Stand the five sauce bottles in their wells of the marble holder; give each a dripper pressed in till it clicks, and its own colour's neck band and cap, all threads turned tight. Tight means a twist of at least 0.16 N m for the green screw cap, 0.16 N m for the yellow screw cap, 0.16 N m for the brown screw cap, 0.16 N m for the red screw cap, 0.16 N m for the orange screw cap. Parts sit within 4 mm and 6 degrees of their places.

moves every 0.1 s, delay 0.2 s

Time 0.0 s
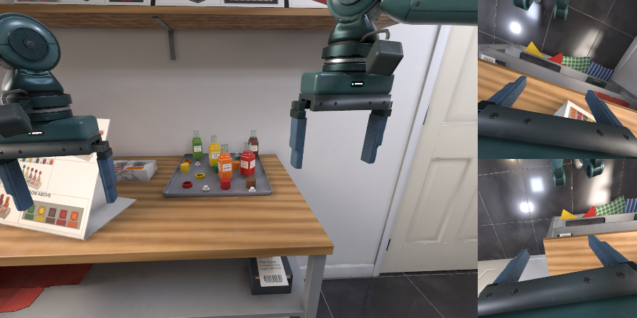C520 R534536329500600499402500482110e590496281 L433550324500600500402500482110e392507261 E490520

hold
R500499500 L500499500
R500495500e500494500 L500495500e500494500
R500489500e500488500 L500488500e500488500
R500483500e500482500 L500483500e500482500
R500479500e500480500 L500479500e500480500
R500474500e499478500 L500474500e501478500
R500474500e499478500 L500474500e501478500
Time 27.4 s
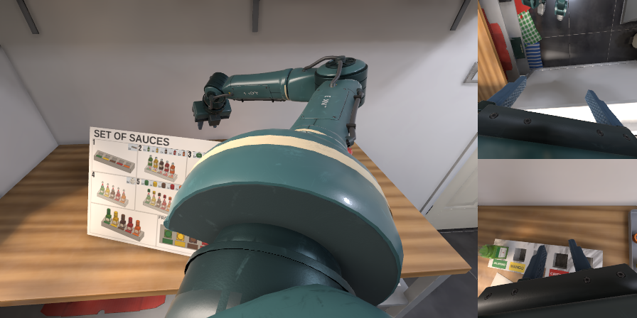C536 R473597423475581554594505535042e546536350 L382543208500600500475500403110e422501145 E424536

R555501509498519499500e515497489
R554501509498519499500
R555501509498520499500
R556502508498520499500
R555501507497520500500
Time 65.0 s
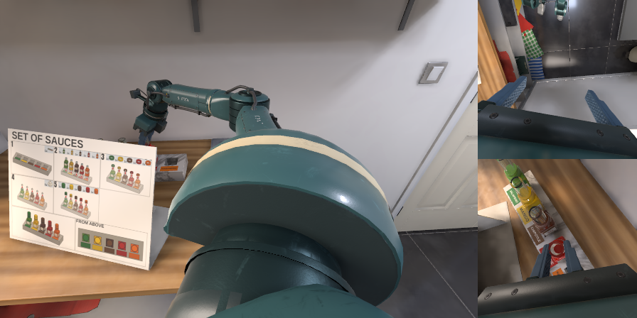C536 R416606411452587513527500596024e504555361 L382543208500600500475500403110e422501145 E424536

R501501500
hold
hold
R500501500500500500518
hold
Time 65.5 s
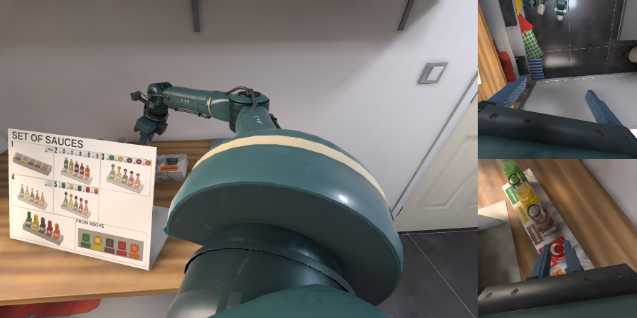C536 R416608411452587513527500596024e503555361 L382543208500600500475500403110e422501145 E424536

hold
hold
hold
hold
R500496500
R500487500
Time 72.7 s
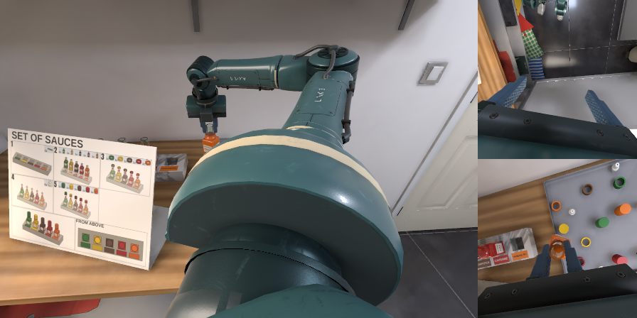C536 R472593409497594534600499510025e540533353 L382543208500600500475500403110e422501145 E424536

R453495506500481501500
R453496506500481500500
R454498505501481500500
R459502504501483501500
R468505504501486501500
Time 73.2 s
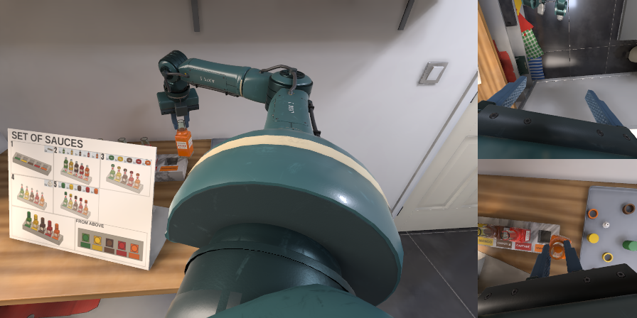C536 R448591412486594530590499543025e523544360 L382543208500600500475500403110e422501145 E424536

R481510502500491500500
R492512500500496500500
R499509500
R500503500
hold
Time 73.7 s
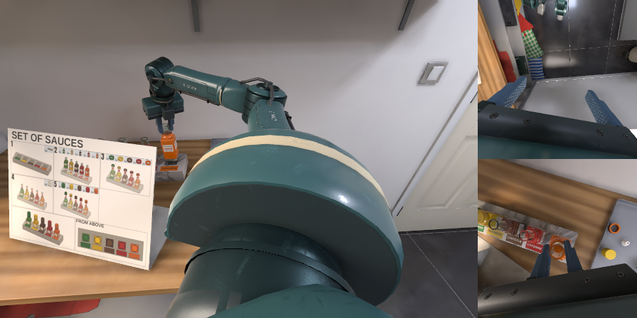C536 R436596414481594528581500558025e511551361 L382543208500600500475500403110e423501145 E424536

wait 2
R499500499
R497502498500501500500
R496504498
R498504499500501500500
R500504500
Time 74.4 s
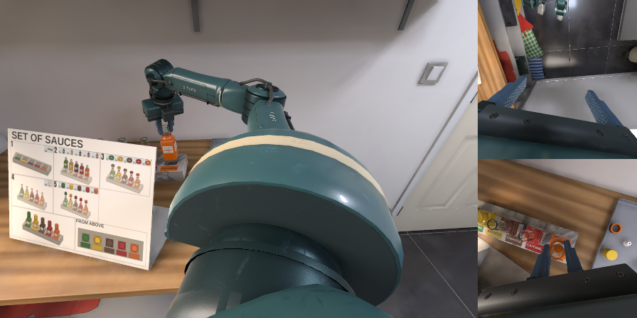C536 R435597413481594528582500558025e511552361 L382543208500600500475500403110e422501145 E424536

R500504500
R500505500
R500505500
R500505500
R500504500
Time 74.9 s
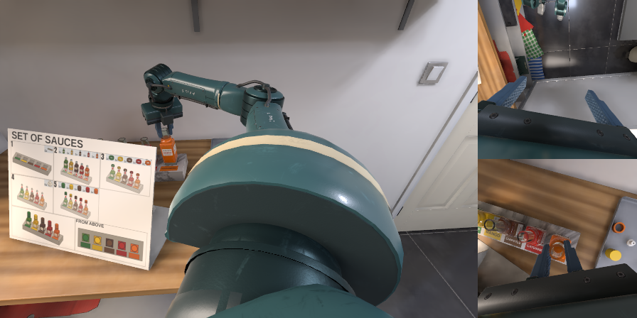C536 R435600413481594528582500557025e510552361 L382543208500600500475500403110e422501145 E424536

R500504499
R501505499
R501505500
R500504500
R500504500
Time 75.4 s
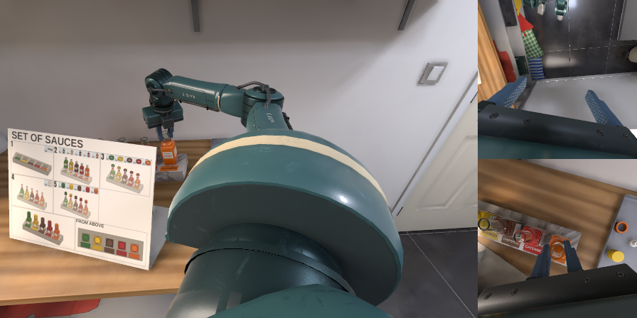C536 R435603413481594528582500557025e511553361 L382543208500600500475500403110e422501145 E424536

R500505499
R500505500
R500504500
R500504500
R500505499
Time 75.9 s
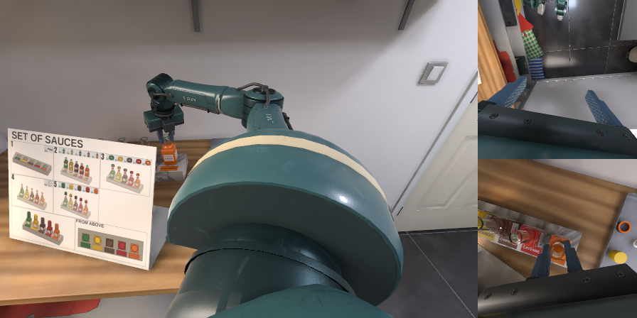C536 R435606413481594528582500557025e511553361 L382543208500600500475500403110e422501145 E424536

R500504499
R500502500
hold
hold
R500501500500500500517
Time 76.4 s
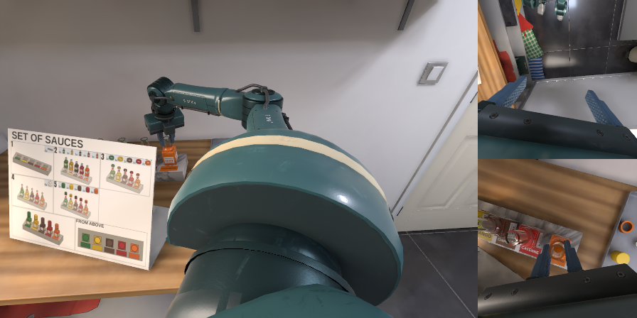C536 R434608413481594528582500557025e510554361 L382543208500600500475500403110e422501145 E424536

hold
hold
hold
hold
R500493500
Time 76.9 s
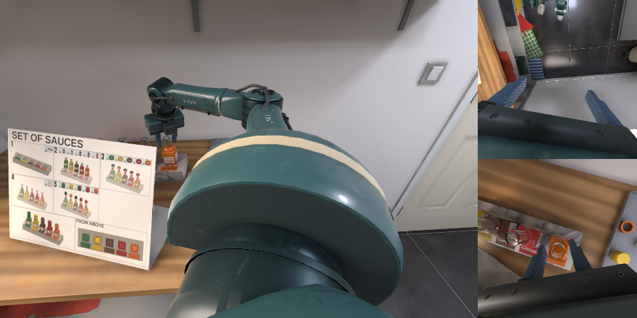C536 R435608413481594528582500557042e510554361 L382543208500600500475500403110e422501145 E424536

R500483500
R503478499
R506480496500501500505
R516489491500503500500
R528499484500505500500
R539509478500506500500
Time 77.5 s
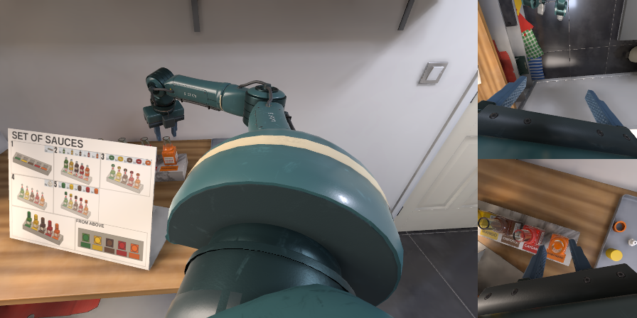C536 R436601413481594528582500557046e512552361 L382543208500600500475500403110e422501145 E424536

R544513474500507500500e544469490
R547516473500508500500e541468486
R547518473499508500500
R548519473499507500500
R548519473500507500500
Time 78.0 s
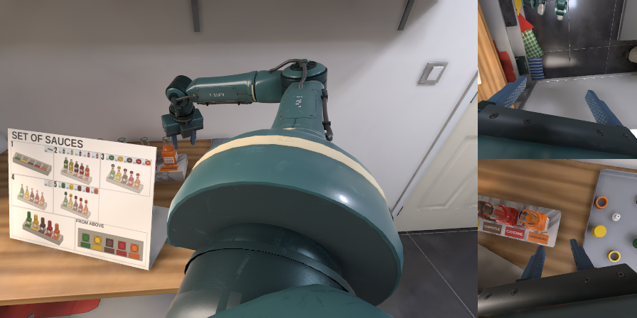C536 R455605402484594531588500547047e532538357 L382543208500600500475500403110e422501145 E424536

R546520474500507500500
R545523474499508500500
R540528477499507500500e514490488
R534532481500507499500
R523533487500506499500
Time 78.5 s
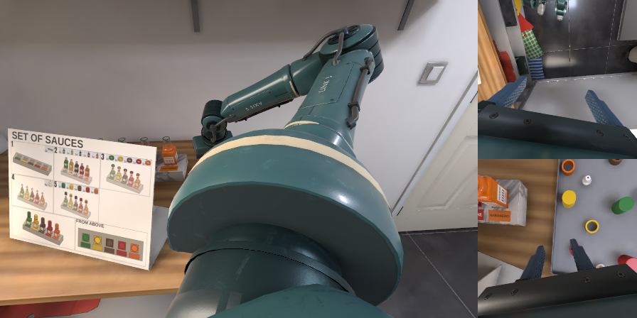C536 R480615388488594533594500534047e546524347 L382543208500600500475500403110e422501145 E424536

R514532492499505500500
R506523497
R502510500500501500500
hold
hold
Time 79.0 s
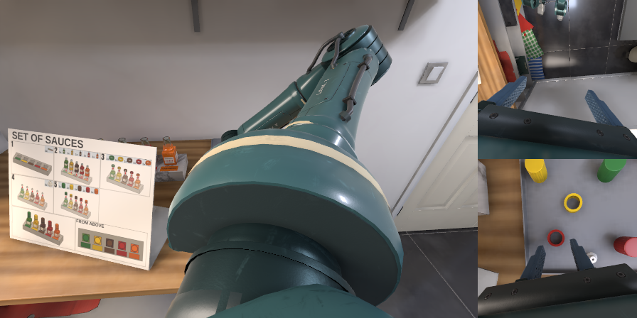C536 R491630381491594533597500525047e546526348 L382543208500600500475500403110e422501145 E424536

hold
R498501505
R496503510
R496506512
R497508510
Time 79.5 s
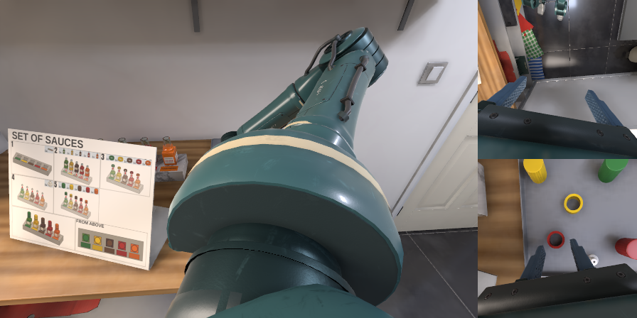C536 R490631383492594533597500525047e546526348 L382543208500600500475500403110e422501145 E424536

R498509506
R499510502
hold
R500502500
hold
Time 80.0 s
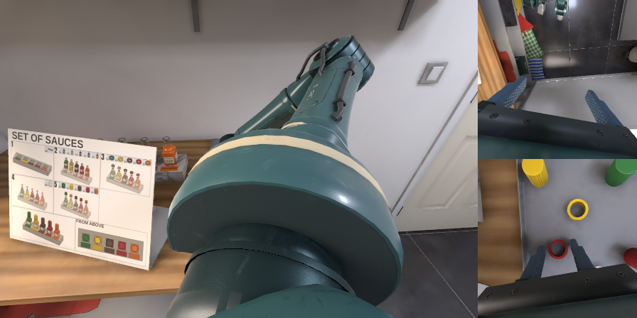C536 R489636386492594533597500525047e543529351 L382543208500600500475500403110e422501145 E424536

R500500500500500500481
hold
hold
hold
hold
hold
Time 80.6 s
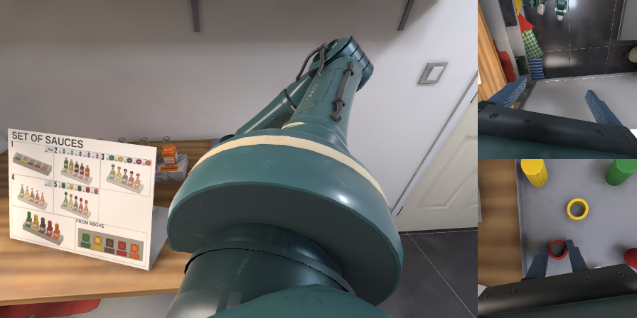C536 R489636386492594533597500525034e543530351 L382543208500600500475500403110e422501145 E424536

R500500500500500500490
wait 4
R499490500
R497479500
R489472503500498500500
R478472508500496500500
R466470513500495500500
R457470515500494500500
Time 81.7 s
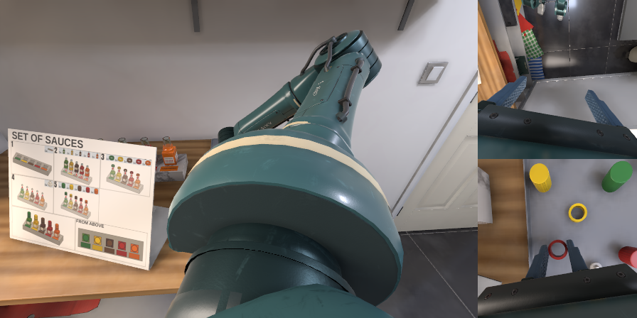C536 R487629387491594533597500526034e544527349 L382543208500600500475500403110e422501145 E424536

R453470516500494500500
R452471517500494500500
R451471518500494500500
R451472517500493500500
R452472517500493500500
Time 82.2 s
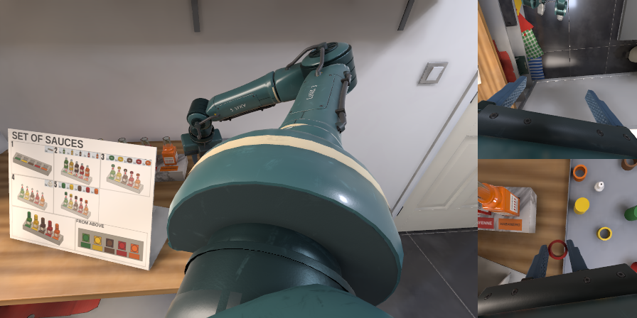C536 R466613394488594532593500536034e538533354 L382543208500600500475500403110e422501145 E424536

R453472517501494500500
R452472517501494501500
R451473517501494501500
R451476518500494500500e443520503
R452482517500494500500
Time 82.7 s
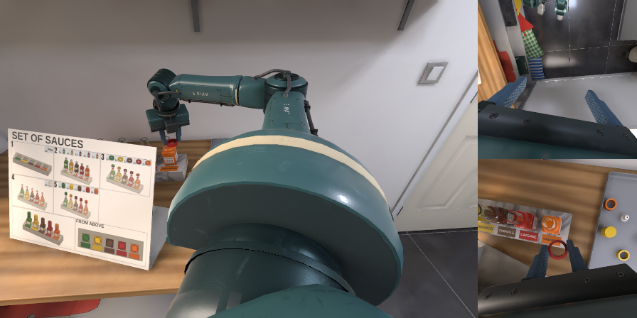C536 R440599403484594530588500547034e519547360 L382543208500600500475500403110e422501145 E424536

R460494514501495500500
R471508510501496500500
R485517507
R495520503501499500500
R500514501
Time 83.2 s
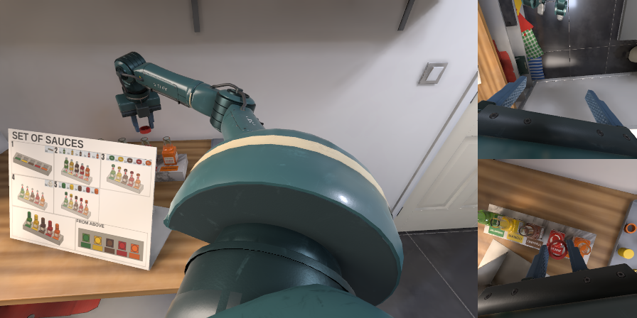C536 R419593411482594528583500555034e493554360 L382543208500600500475500403110e423501145 E424536

hold
hold
hold
R497500501
R494499502
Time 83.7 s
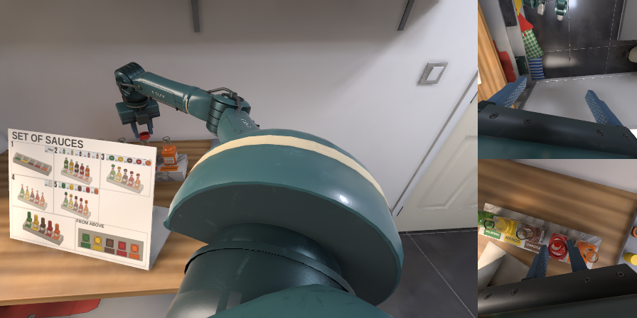C536 R417598412482594528583499556034e492556359 L382543208500600500475500403110e422501145 E424536

hold
R498500501
hold
R500500500
hold
R500502500
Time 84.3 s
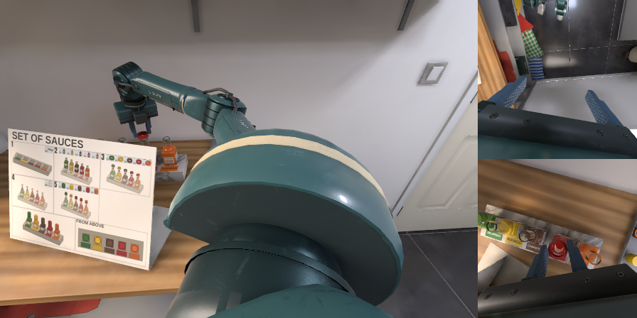C536 R416598412482594528583499556034e490556359 L382543208500600500475500403110e422501145 E424536

R500504500
R500506500
R500506500
R501506500
R500505500
R500505500
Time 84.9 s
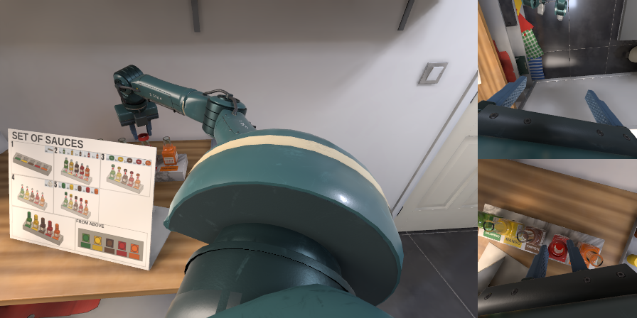C536 R416600412482594528583499556034e490557359 L382543208500600500475500403110e422501145 E424536

R500506500
R500506500
R500506500
R500506500
R500506500
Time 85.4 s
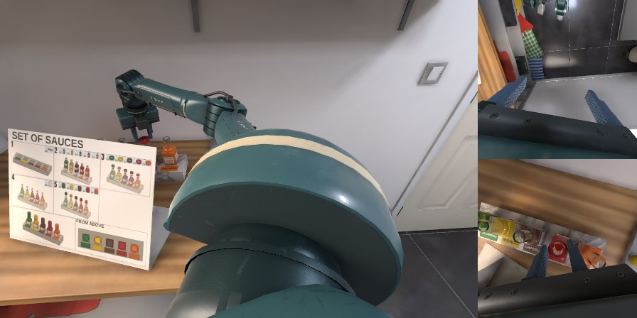C536 R416603412481594528583499556034e490558359 L382543208500600500475500403110e422501145 E424536

R500505500
R500505500
R500505500
R500506500
R500506500
